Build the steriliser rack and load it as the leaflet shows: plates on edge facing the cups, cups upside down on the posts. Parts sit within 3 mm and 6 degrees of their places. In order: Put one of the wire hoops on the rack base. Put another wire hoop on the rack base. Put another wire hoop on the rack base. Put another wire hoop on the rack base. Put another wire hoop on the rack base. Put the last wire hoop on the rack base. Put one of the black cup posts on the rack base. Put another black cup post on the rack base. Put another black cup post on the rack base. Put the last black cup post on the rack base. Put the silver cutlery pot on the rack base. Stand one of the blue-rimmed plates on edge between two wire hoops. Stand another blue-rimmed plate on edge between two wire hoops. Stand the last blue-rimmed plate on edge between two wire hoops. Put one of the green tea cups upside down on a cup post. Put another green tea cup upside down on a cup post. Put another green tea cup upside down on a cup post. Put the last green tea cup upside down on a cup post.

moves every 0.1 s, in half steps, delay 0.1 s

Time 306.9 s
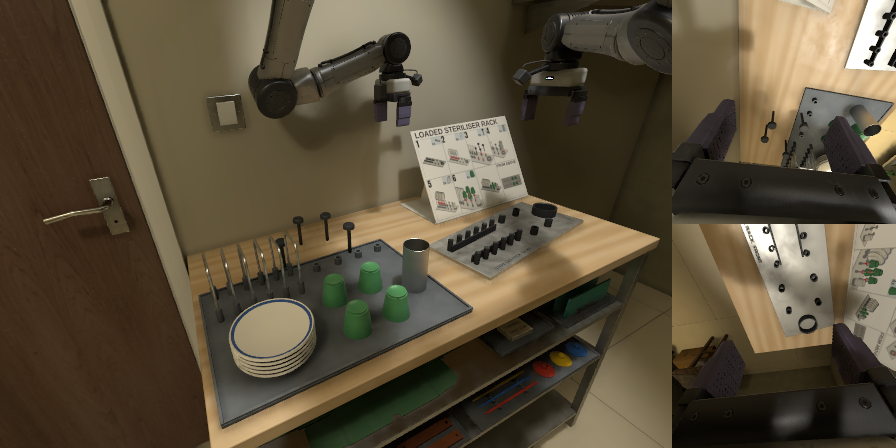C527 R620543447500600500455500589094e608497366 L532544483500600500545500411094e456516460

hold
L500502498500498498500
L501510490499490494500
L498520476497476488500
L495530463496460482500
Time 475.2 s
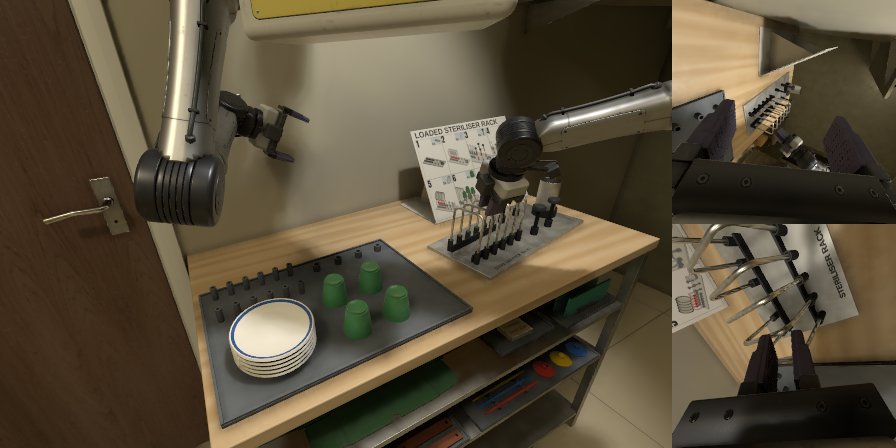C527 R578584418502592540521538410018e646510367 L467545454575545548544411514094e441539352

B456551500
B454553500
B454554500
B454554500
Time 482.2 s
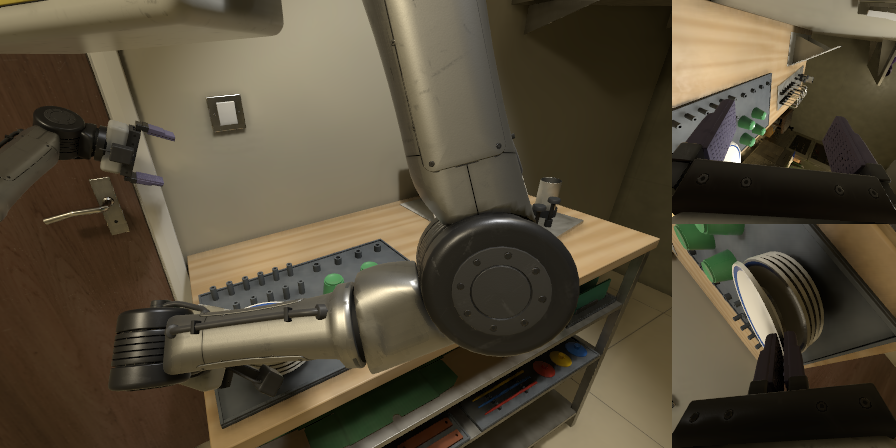C527 R456597338522571567477570433005e524542301 L401545421575545548544411514094e373539319

R502446500475500508500
R500450502471500509500
R501456506469500509500
R503460508469500509500
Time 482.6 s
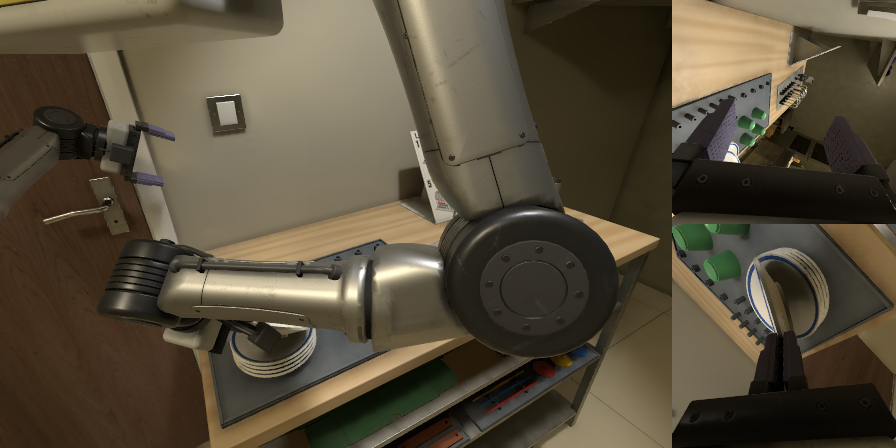C527 R456586338518583554473556422005e528540299 L401545421575545548544411514094e373539319

R503464512471500509500e509502513
R507464517471500511500
R519458530475502510500
R536454543477506510500
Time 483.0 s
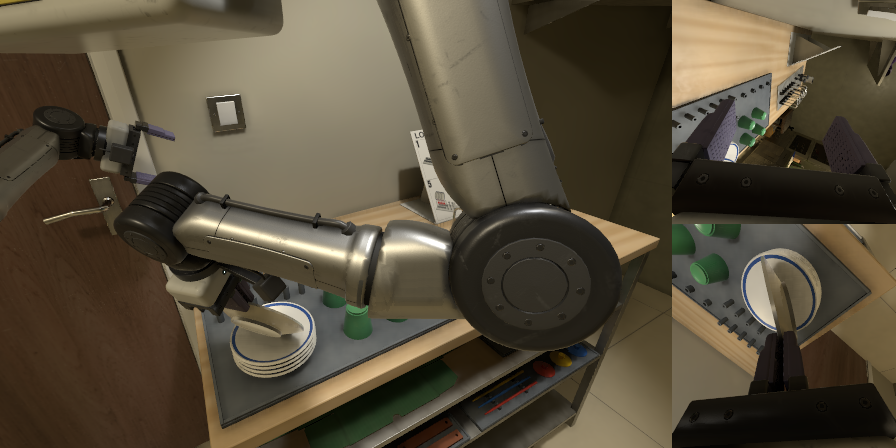C527 R457578341511593534470536412005e530540301 L401545421575545548544411514094e373539319

R555462561483510509500
R567472576487512509500
R575476583489514509500
R577476583489514509500
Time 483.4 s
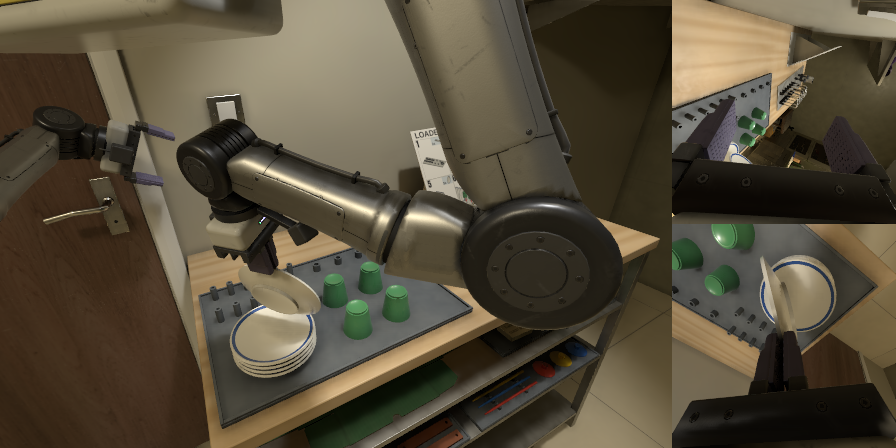C527 R467571352506598521463521410005e536540306 L401545421575545548544411514094e373539319

R577476581489514507500
R577478579489514507500
R579478578489514507500
R581476576489514509500
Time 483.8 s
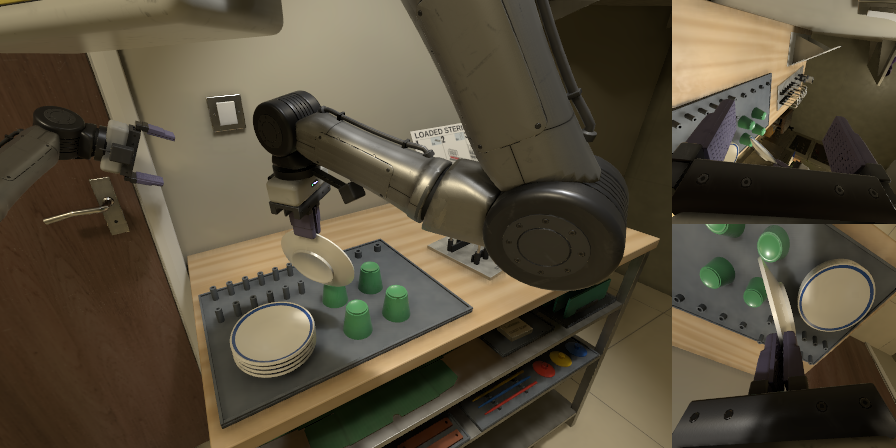C527 R483566369502599512453512412005e546537315 L401545421575545548544411514094e373539319

R584476574489514509500
R584476570489514509500
R586476566489514507500
R589476564489514507500
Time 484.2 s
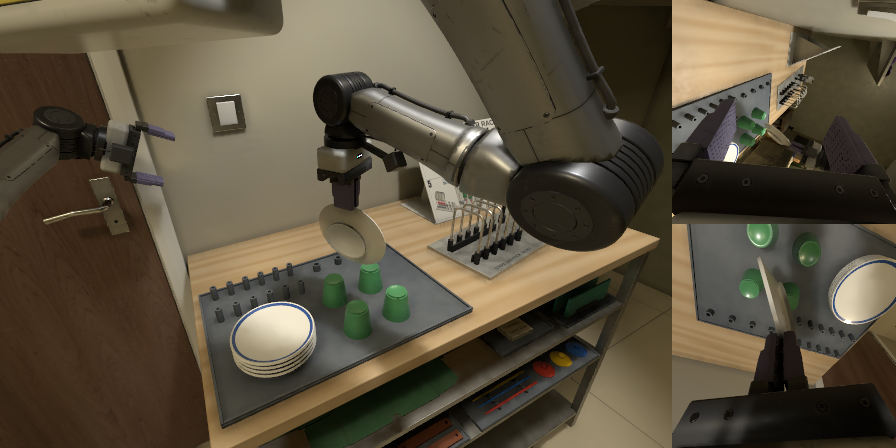C527 R500561384496600504444502417005e555533323 L401545421575545548544411514094e373539319

R591476564489514509500e556456541
R591476564489514509500e562448544
R595474563489514509500e551452539
R593474561487514509500e545452536
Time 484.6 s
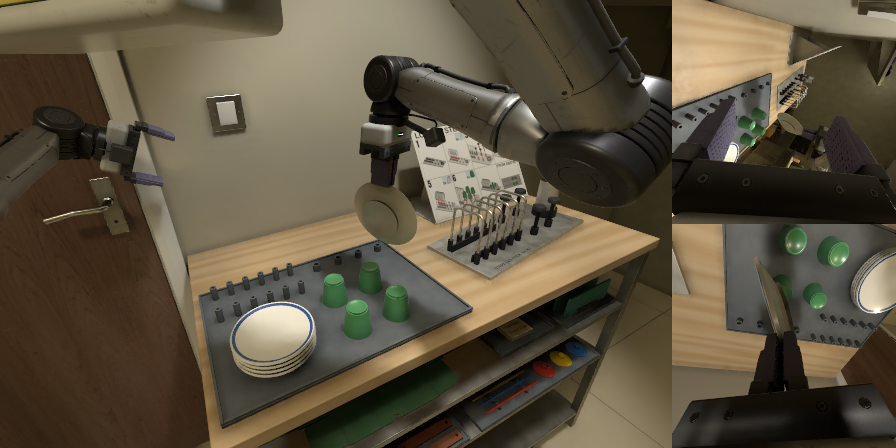C527 R518556397490600497437492423005e566524331 L401545421575545548544411514094e373539319

R593476555487514509500e545448534
R598476553489514507500e537454532
R600476549489514507500e528462529
R600476547489514509500e531454531
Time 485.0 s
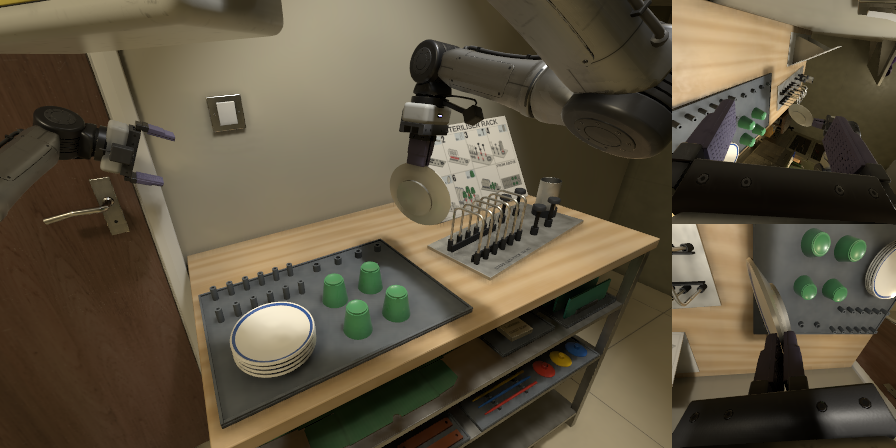C527 R537552409483598490430481431005e575515338 L401545421575545548544411514094e373539319

R602474545489514509500e527454535
R602474545489514507500e519464538
R600476545489514507500e516462546
R595482543489512507500e512466549
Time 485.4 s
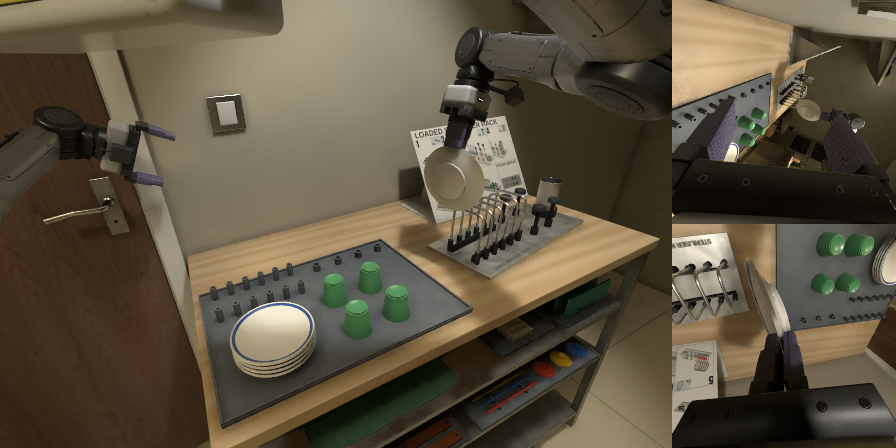C527 R558546419476596484425471440005e580506345 L401545421575545548544411514094e373539319

R573500533491510505500e502482540
R542522520496506504500
R513526507
R504512500
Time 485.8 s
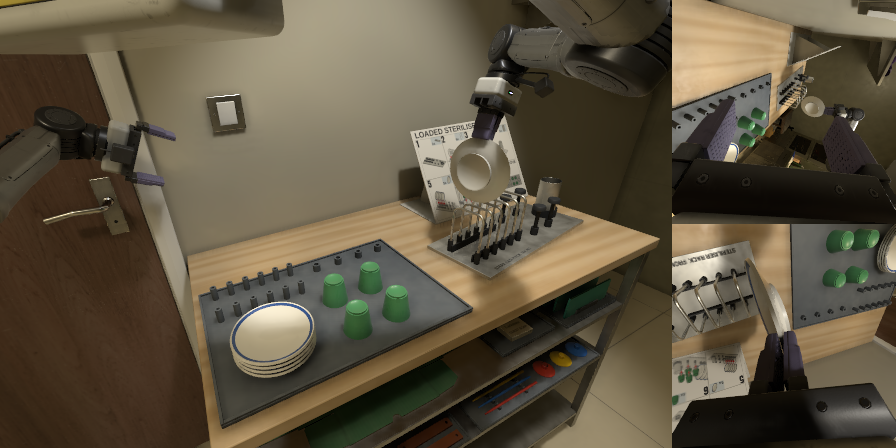C527 R573546426470593480423464448005e581502353 L402545421575545548544411514094e373539319

hold
hold
R502512502500500502500
R506526505502502504500
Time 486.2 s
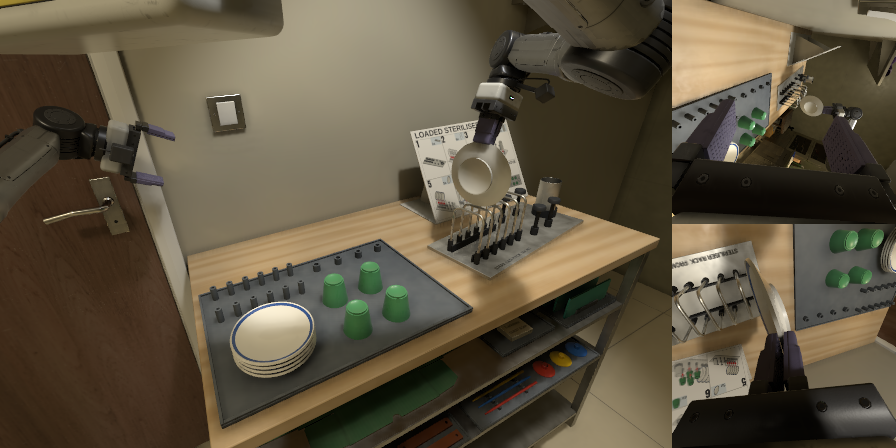C527 R574548426470593480423465448005e580503354 L401545421575545548544411514094e373539319

R509536507
R511538507
R509540507
R506544505
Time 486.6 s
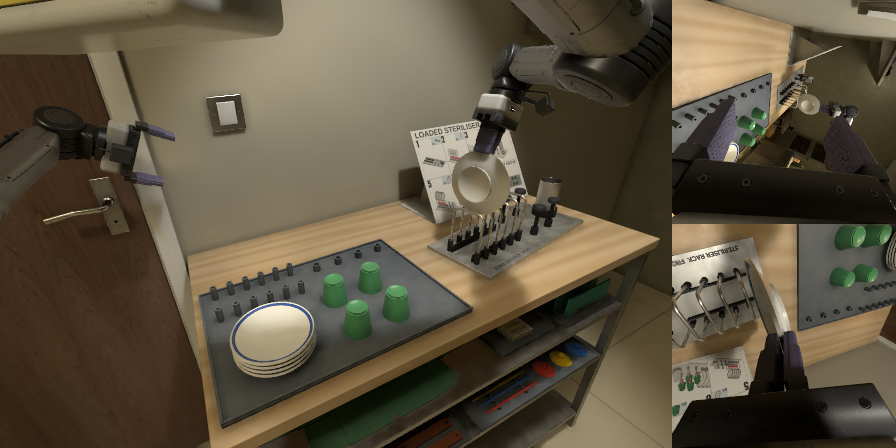C527 R576554427468593481423463448005e579505355 L401545421575545548544411514094e373539319

R502550500
R498554498
R494558495500500498500
R492560495502500498500
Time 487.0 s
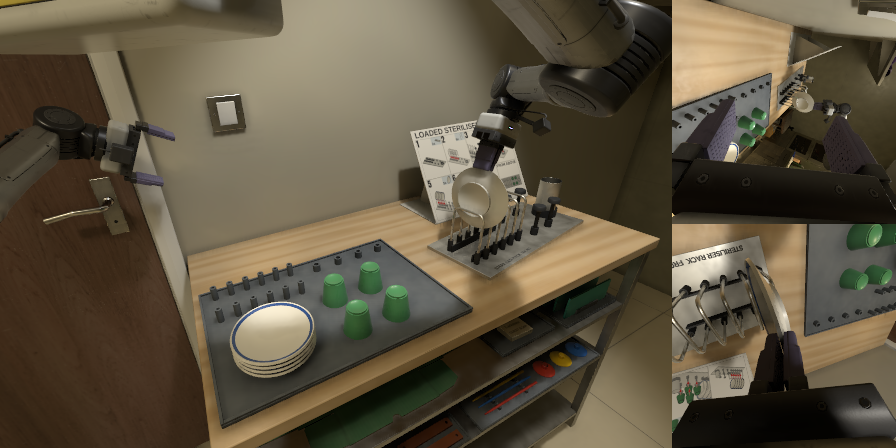C527 R576564427468593481423463448005e576508357 L401545421575545548544411514094e373539319

R492556495502500498500
R494548495
R496528498
R500510500500500498500
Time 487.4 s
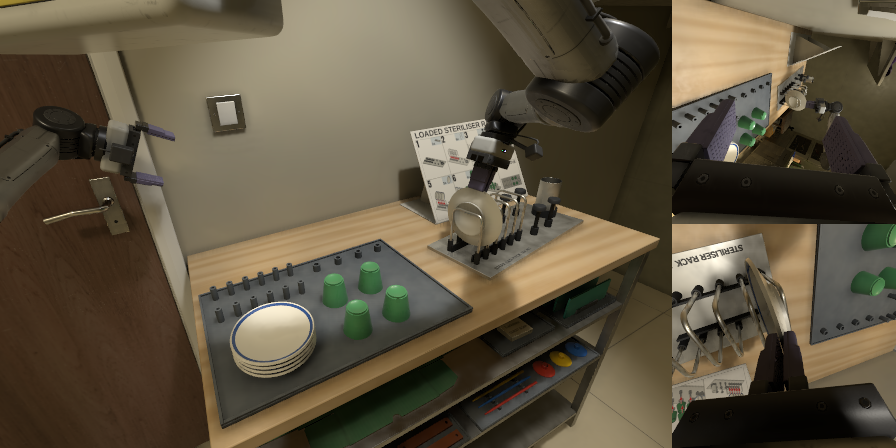C527 R574576426469593482423465448005e573512357 L401545421575545548544411514094e373539319

hold
R500500500
hold
hold
hold
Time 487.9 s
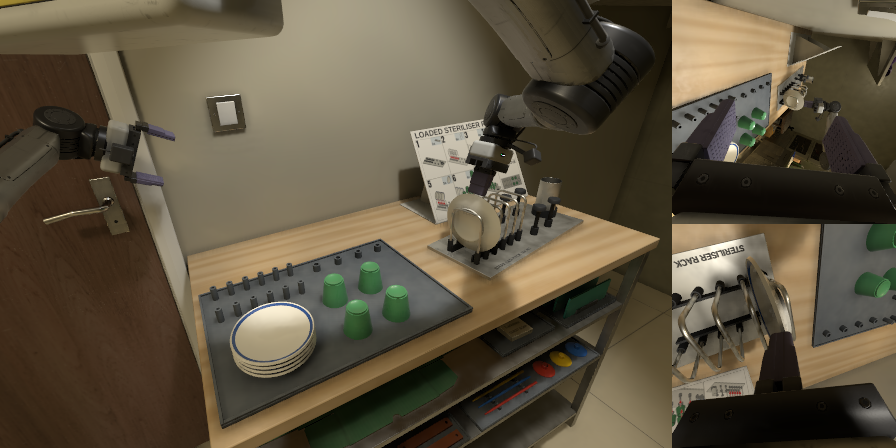C527 R574577426470594482422465448000e572513357 L401545421575545548544411514094e373539319

R500500500500500500518
hold
hold
hold
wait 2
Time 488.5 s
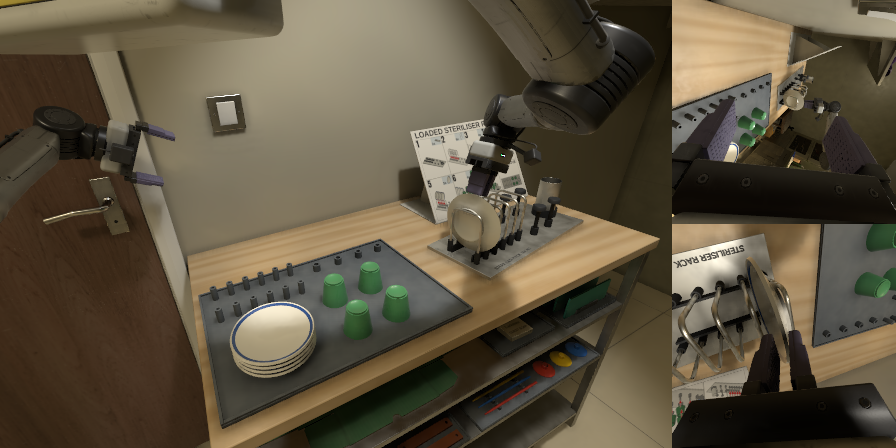C527 R574577426470594482422465448018e572513357 L401545421575545548544411514094e373539319

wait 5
R498500500
hold
hold
hold
R498504498500500498500
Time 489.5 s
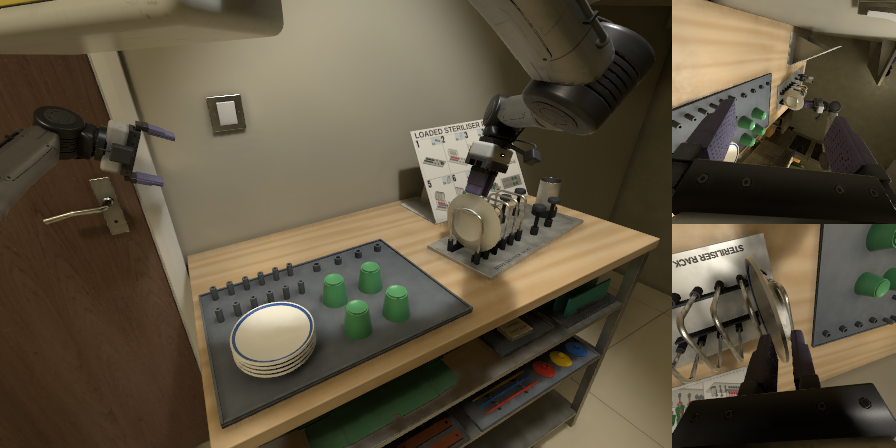C527 R574577426470594482422465448018e572513357 L401545421575545548544411514094e373539319

R496510496500500496500
R494514495500500496500
R494512495500500496500
R496506498500500496500
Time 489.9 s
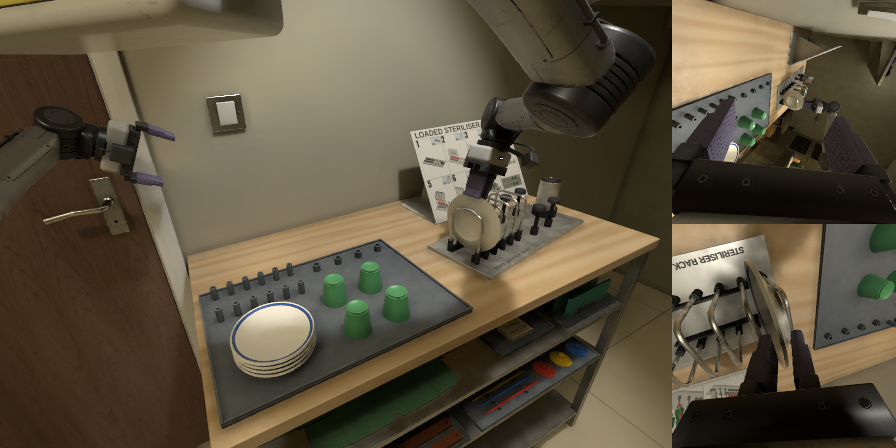C527 R573579426472594482421467448018e572514356 L401545421575545548544411514094e373539319

hold
hold
R500500500500500500482
hold
hold
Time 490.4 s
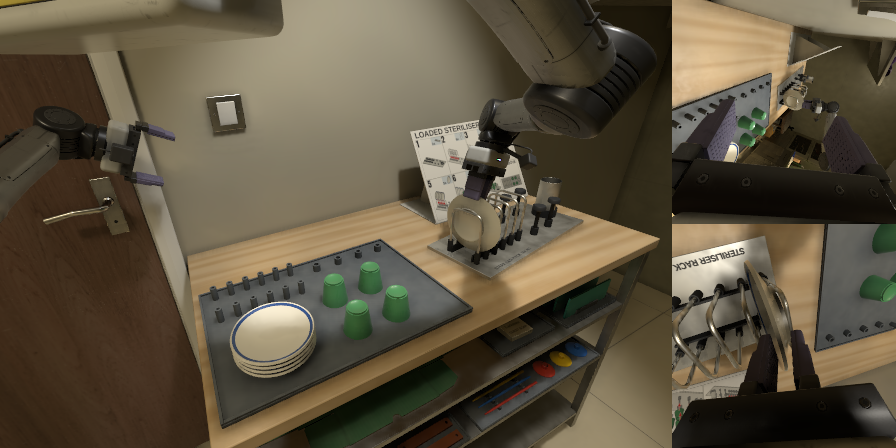C527 R573580425474595482421468447018e572514356 L401545421575545548544411514094e373539319

hold
hold
hold
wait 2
R502496502497500506500
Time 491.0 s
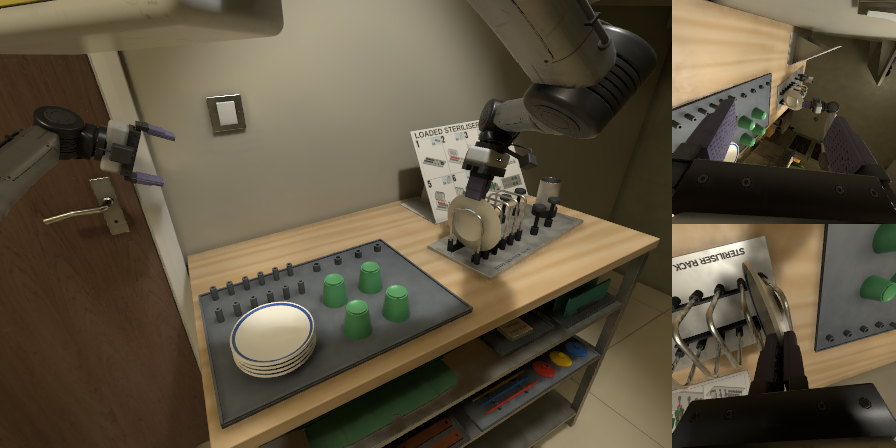C527 R573580425474595482421468447005e572514356 L401545421575545548544411514094e373539319

R506492505495500510500
R505492507495500508500
R506494505498500504500
hold
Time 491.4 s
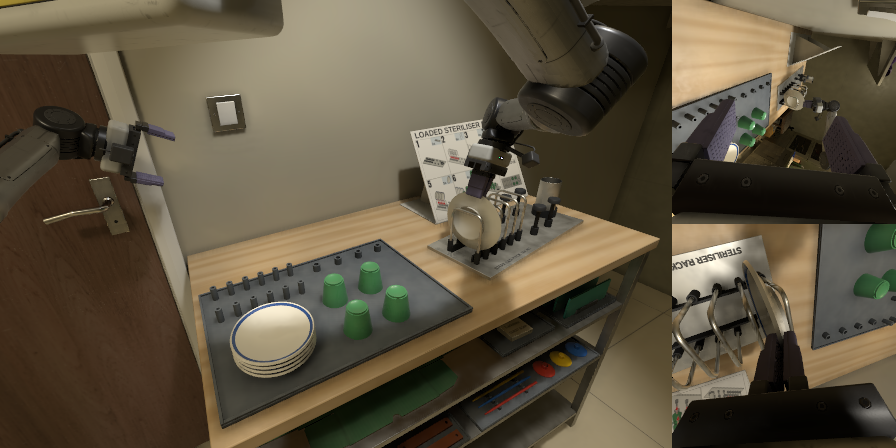C527 R574579426469593480423463448005e572514358 L401545421575545548544411514094e373539319

R502496500
hold
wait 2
R502500502
R504502502
